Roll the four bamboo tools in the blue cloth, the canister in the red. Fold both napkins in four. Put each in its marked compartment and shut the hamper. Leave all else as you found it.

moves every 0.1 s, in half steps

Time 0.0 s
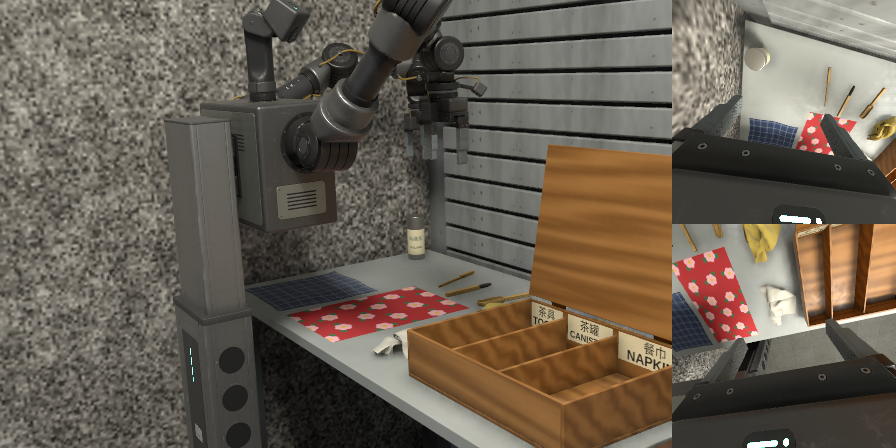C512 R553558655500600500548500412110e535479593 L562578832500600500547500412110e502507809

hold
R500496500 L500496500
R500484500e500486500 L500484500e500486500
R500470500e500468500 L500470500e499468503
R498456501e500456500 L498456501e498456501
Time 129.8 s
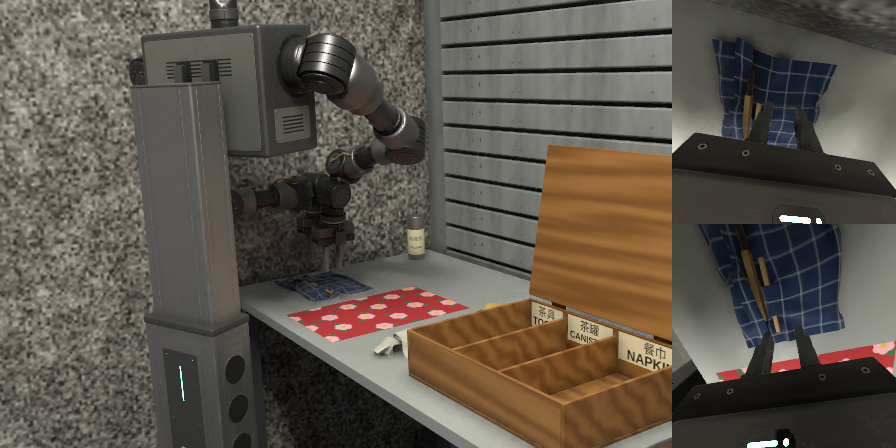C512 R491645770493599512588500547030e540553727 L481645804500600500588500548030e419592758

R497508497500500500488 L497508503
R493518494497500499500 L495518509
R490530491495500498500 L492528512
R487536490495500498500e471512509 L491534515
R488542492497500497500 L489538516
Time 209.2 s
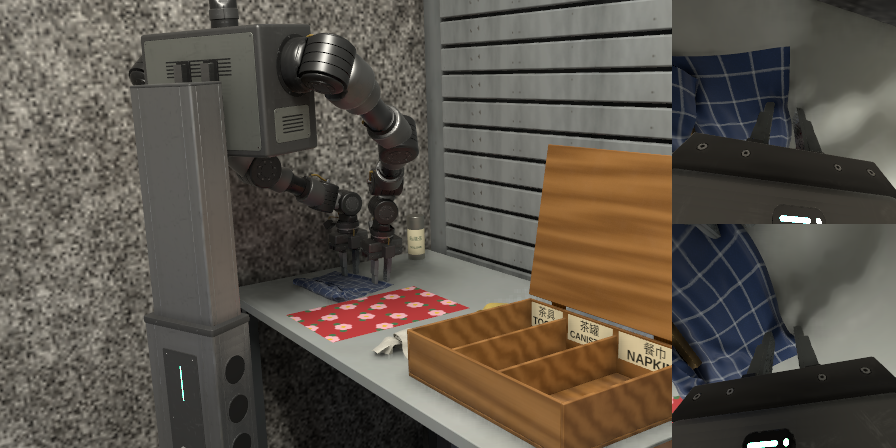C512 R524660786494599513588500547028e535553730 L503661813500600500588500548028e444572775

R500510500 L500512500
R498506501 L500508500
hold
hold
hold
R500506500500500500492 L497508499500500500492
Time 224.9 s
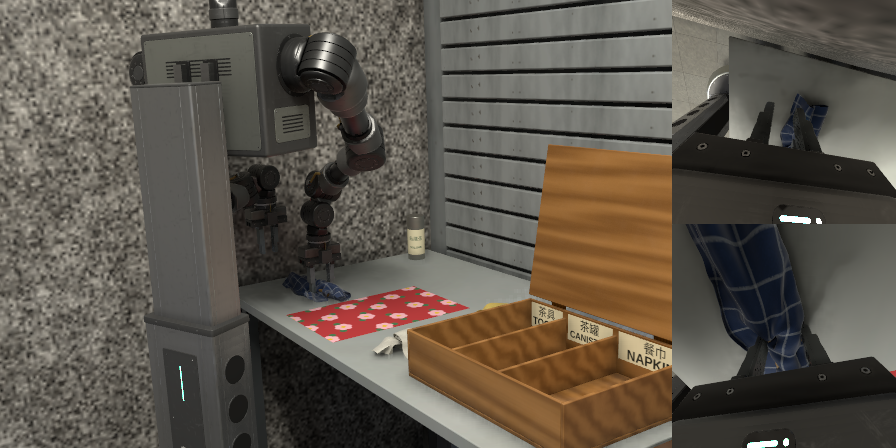C512 R482661774500600500588500547045e515557735 L445636795500600500588500548028e400599734

hold
hold
hold
R500500500500500500497
hold
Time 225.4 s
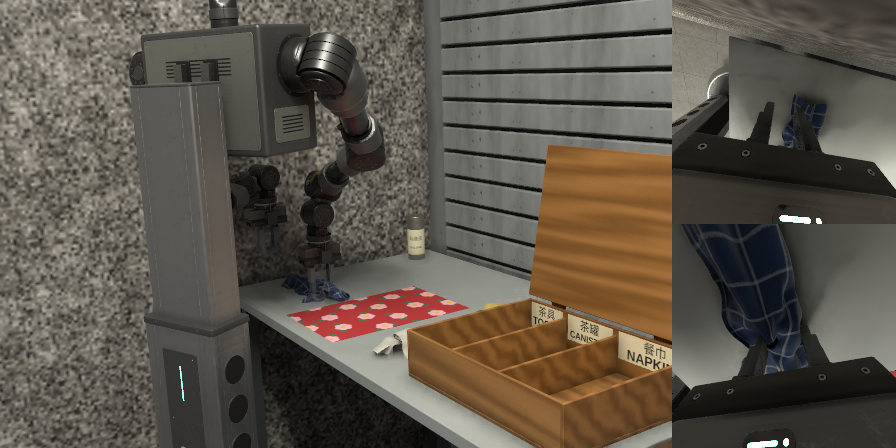C512 R482661774500600500588500547043e515557735 L445636795500600500588500548028e400599734

hold
R500500500500500500497
hold
hold
hold
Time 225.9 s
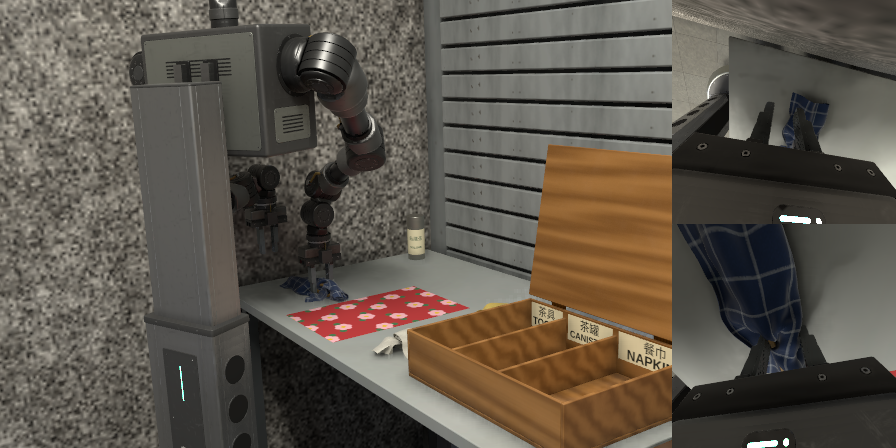C512 R482661774500600500588500547039e515557735 L445636795500600500588500548028e400599734

hold
hold
R500500500500500500497
R500500500500500500496
R500500500500500500508
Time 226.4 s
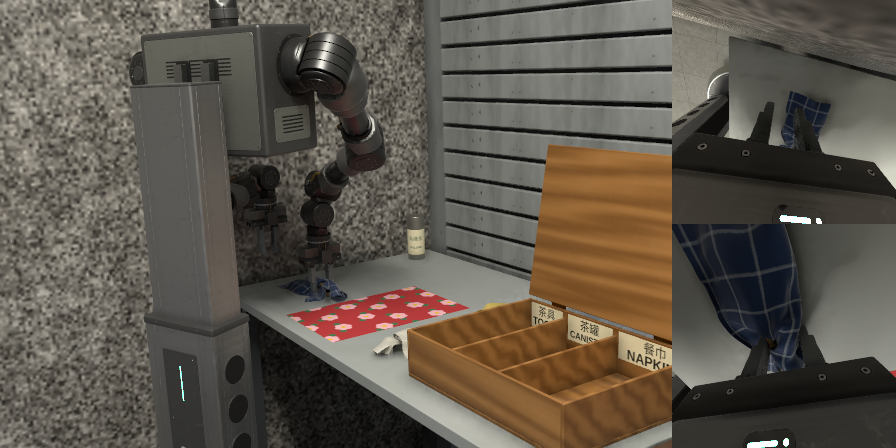C512 R482661774500600500588500547038e515557735 L445636795500600500588500548028e400599734

hold
hold
hold
hold
hold
hold
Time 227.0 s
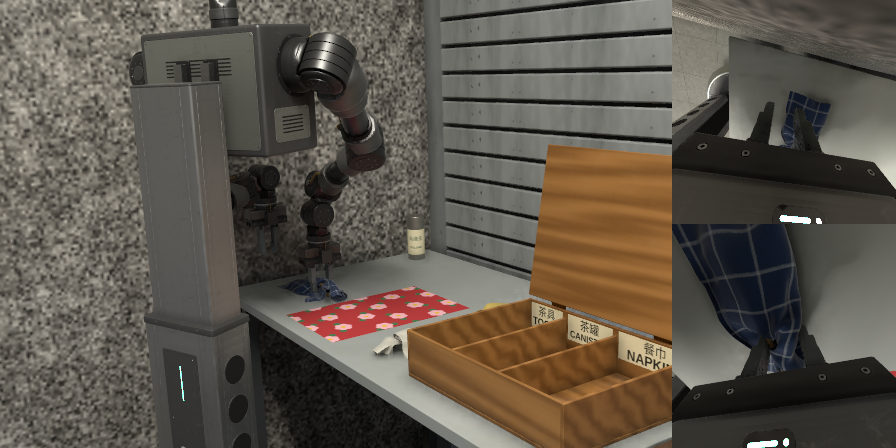C512 R482661774500600500588500547038e515557735 L445636795500600500588500548028e400599734

hold
hold
hold
hold
hold
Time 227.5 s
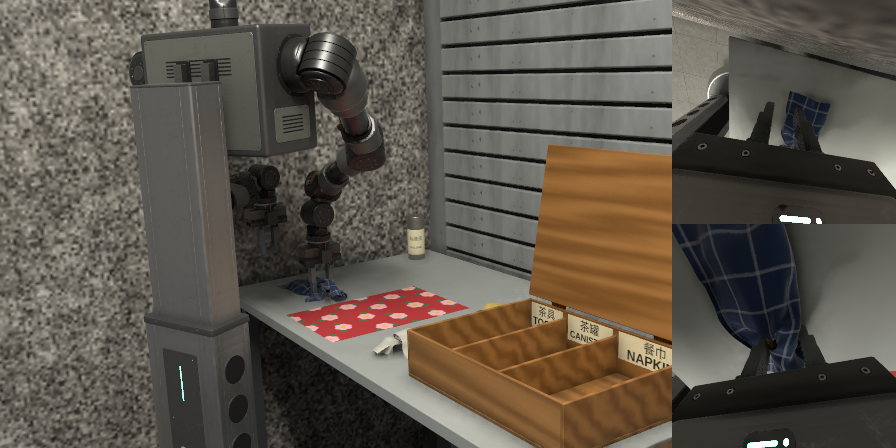C512 R482661774500600500588500547038e515557735 L445636795500600500588500548028e400599734

hold
hold
hold
hold
R500500500500500500540
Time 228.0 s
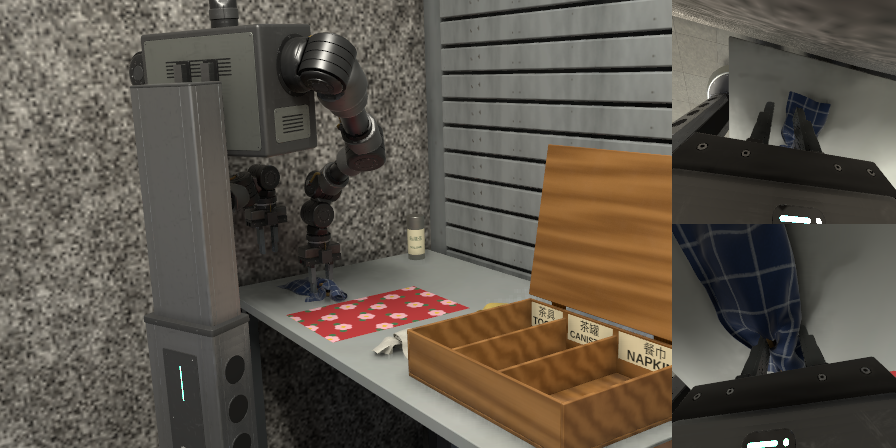C512 R482661774500600500588500547038e515557735 L445636795500600500588500548028e400599734

R500500500500500500540
R500498500500500500540
R500498500500500500540
R500500500500500500527
hold
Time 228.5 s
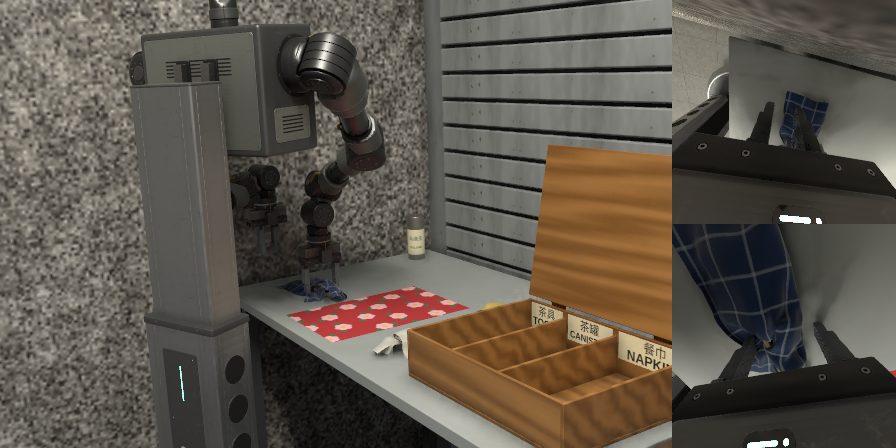C512 R482660774500600500588500547079e515557735 L445636795500600500588500548028e400599734

hold
hold
hold
R500498500
R501494497
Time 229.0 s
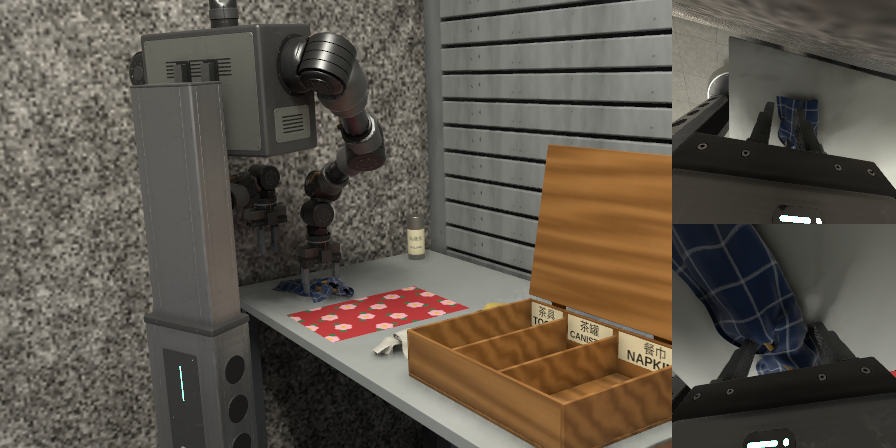C512 R482660774500600500588500547080e515557735 L445636795500600500588500548028e400599734

R501482497
R504468494
R507450490
R510438483
R514434476
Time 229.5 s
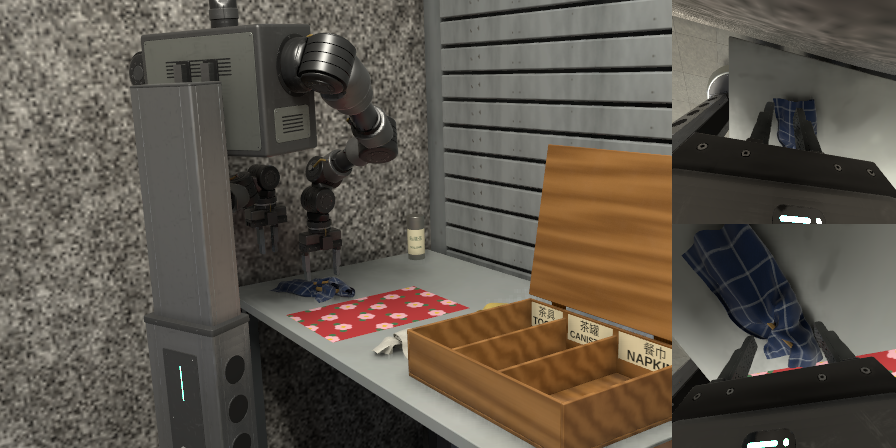C512 R484649771500600501588500547080e523553735 L445636795500600500588500548028e400599734

R515446474
R510468483
hold
hold
hold
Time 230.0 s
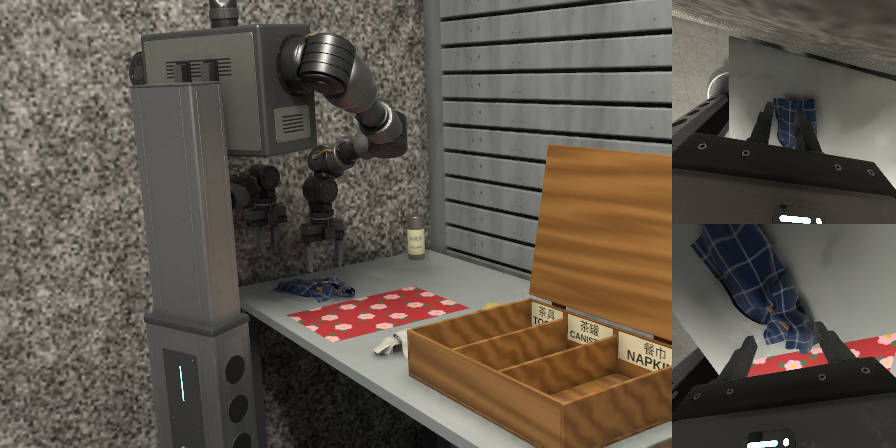C512 R485643769500600501588500547080e530550734 L445636795500600500588500548028e400599734

hold
hold
hold
hold
hold
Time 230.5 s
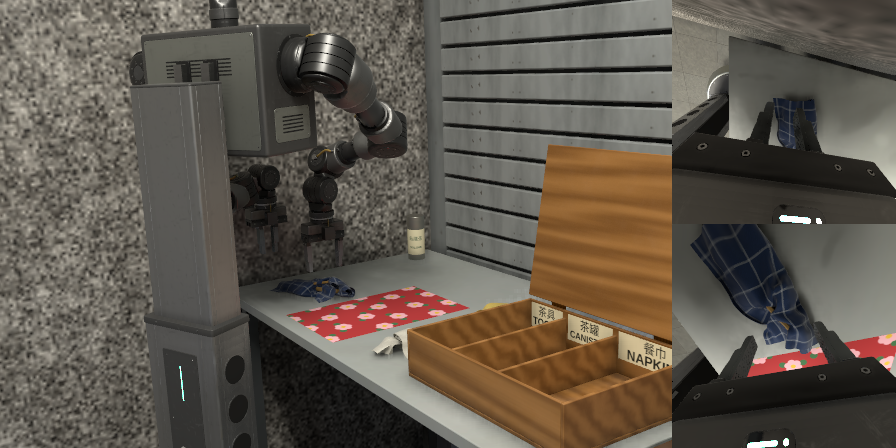C512 R485643768500600500588500547080e529550735 L445636795500600500588500548028e400599734

hold
hold
hold
hold
hold
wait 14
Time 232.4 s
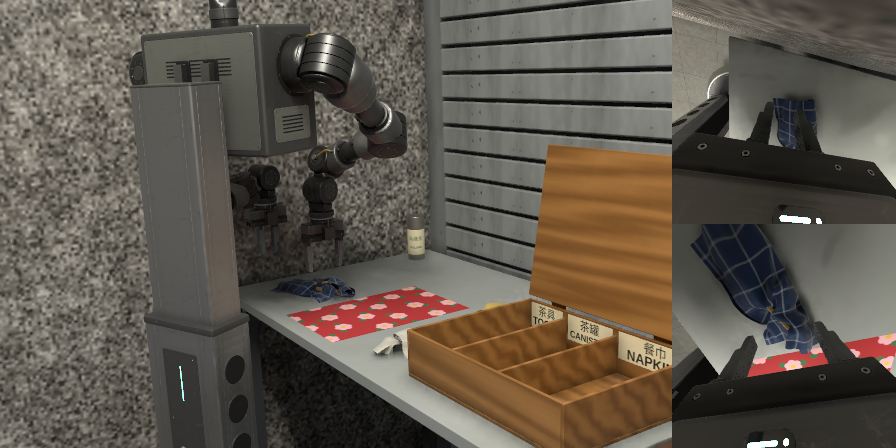C512 R485643769500600500588500547080e529550735 L445636795500600500588500548028e400599734

hold
hold
R505502496503498501460
R512504492507494506460
R520508487510490509460
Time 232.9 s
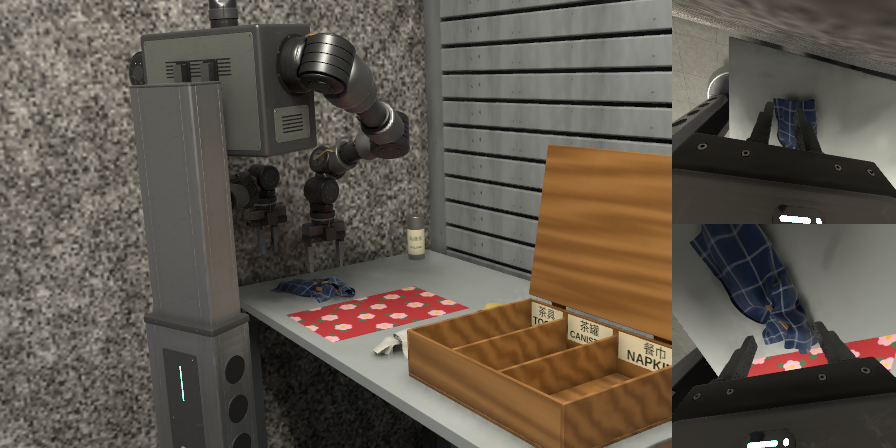C512 R486644768498600502587500549075e532551733 L445636795500600500588500548028e400599734

R527510481514488511460
R528510479515488513469
R526508480516488512500
R524508480516488511500e559502452
R524510480516488511500
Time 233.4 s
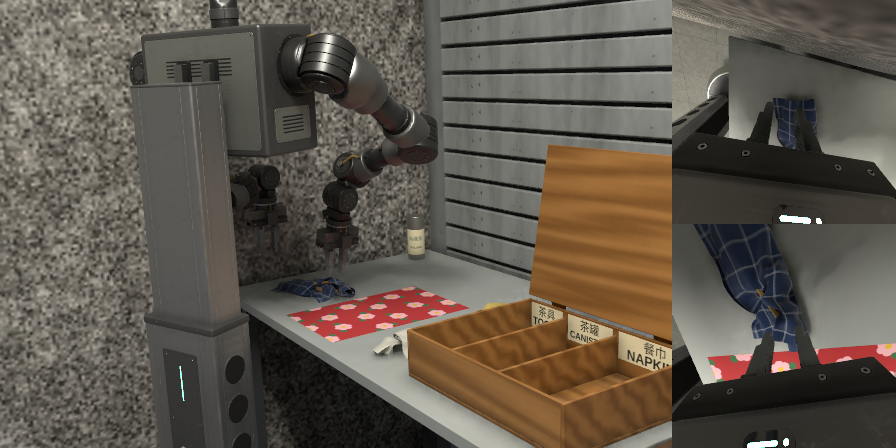C512 R492646763489598513582502557030e548553721 L446636795500600500588500548028e400599734

R525508482515488513500
R527510481515488513500
R527508481516488512500
R526508480516488512500
R524508480515488513500
